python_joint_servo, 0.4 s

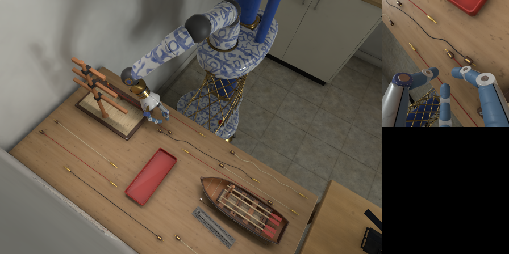R joints -8 61 -38 84 65 80 30, 562 -8 78, -6 57 -82, 9 -82 -57, 26, tips 0 -22 147, 18 10 146, -18 10 146. Torso joints 589. Base. Camera 1037 388 1152, -42 -22 -88, -55 83 6
arm.servo_j([-0.132, 1.060, -0.660, 1.462, 1.139, 1.393, 0.522])
arm.gripper.move(0.026)
arm.move_thumb(0.000, -0.022, 0.147)
arm.move_index(0.018, 0.010, 0.146)
arm.move_middle(-0.018, 0.010, 0.146)
torso.move(0.589)
base.move(0.000, 0.000, 0.000)

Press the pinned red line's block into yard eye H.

arm.servo_j([-0.150, 1.078, -0.633, 1.503, 1.213, 1.312, 0.560])
arm.move_thumb(0.000, -0.021, 0.147)
arm.move_index(0.018, 0.010, 0.147)
arm.move_middle(-0.018, 0.010, 0.147)
